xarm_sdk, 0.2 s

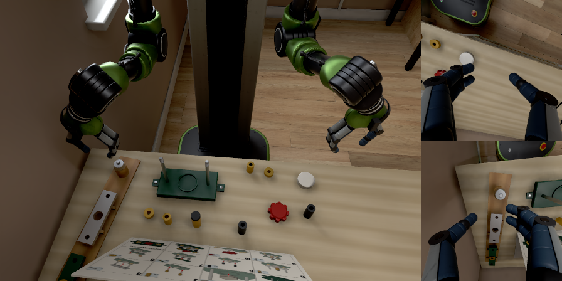R 401 -301 900, 0 0 -100, -1 100 0, 50, tips 0 -34 145, 12 33 147, -12 33 147. L 325 351 902, 0 0 -100, -23 97 0, 60, tips 0 39 145, 12 -38 146, -12 -38 146. Base. Camera 817 53 1542, -59 -8 -80, -10 99 -2
right.set_servo_cartesian([401.0, -301.2, 900.0, -179.8, -0.2, -179.2])
right.set_gripper_position(336)
right.move_thumb(0.0, -34.4, 145.5)
right.move_index(11.5, 32.6, 146.6)
right.move_middle(-11.5, 32.6, 146.6)
left.set_servo_cartesian([324.9, 351.0, 902.1, -179.7, 0.1, -166.9])
left.set_gripper_position(407)
left.move_thumb(0.0, 39.4, 145.3)
left.move_index(11.5, -38.1, 146.4)
left.move_middle(-11.5, -38.1, 146.4)
base.move(0.0, 0.0, 0.0)

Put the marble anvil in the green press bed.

right.set_servo_cartesian([400.9, -301.1, 898.9, -179.8, -0.2, -179.2])
right.set_gripper_position(340)
right.move_thumb(0.0, -34.6, 145.3)
right.move_index(11.5, 32.1, 146.5)
right.move_middle(-11.5, 32.1, 146.5)
left.set_servo_cartesian([330.1, 340.1, 886.7, -179.7, 0.1, -168.6])
left.set_gripper_position(409)
left.move_thumb(0.0, 39.8, 145.1)
left.move_index(11.5, -38.5, 146.5)
left.move_middle(-11.5, -38.5, 146.5)
